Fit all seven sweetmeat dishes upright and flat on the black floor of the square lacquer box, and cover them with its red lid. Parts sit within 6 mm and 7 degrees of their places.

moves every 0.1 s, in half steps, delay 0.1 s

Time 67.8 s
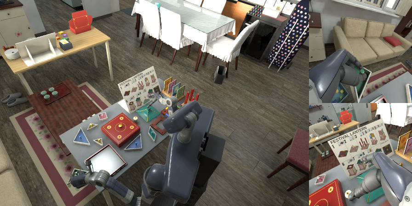C547 R499769508423564499499501600096t515488623i521606624m504606625r487607622l472604602e556803445 L392784365455563563582500558002t516466624i517443626m507455563r490457556l478458551e493802322

R502528498e499538514 L502528498e490538496
R502516498e499526518 L502516500e488528495
L502506500
hold
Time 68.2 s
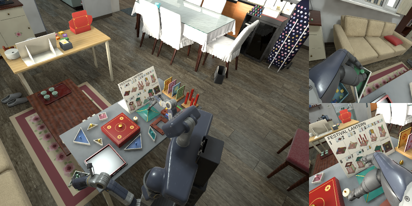C547 R499775508423564499499500600096t515488623i521606624m504606625r487607622l472604602e556811448 L392791365455563563582500558002t516466624i517443626m507455563r490457556l478458551e492810322

hold
hold
hold
L506502506500502500500
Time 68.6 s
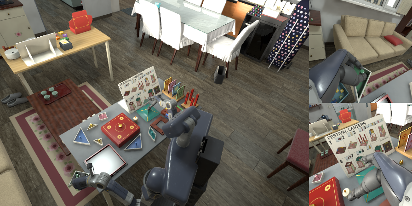C547 R500775508423564499499500600096t515488623i521606624m504606625r487607622l472604602e556811448 L392791365455563563582500558002t516466624i517443626m507455563r490457556l478458551e492810322

L511504517500506500500
L520510537500512500500
L531518556500516500500
L539522568498520500500
